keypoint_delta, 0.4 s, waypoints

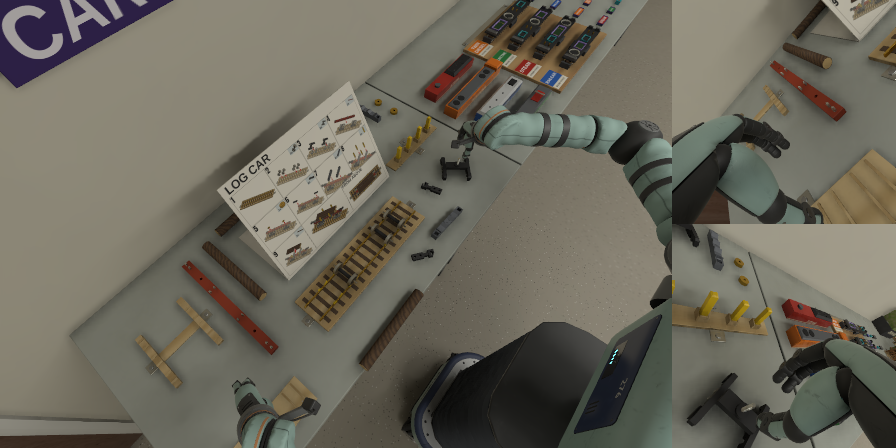R 313 759 657, 0 100 0, 5 0 100, 31, tips 13 17 104, 20 61 105, 5 61 105. L -173 758 43, 5 100 -3, 75 -6 -66, 64, tips 13 -1 105, 20 -77 105, 5 -78 105. Base. Camera 1711, -4 87 49, 100 4 0

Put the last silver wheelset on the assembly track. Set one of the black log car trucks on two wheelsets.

R500500500499500495500500504t500500500i500500500m500500500 L455507418499499499499500499t500500500i500500500m500500500 B500500500
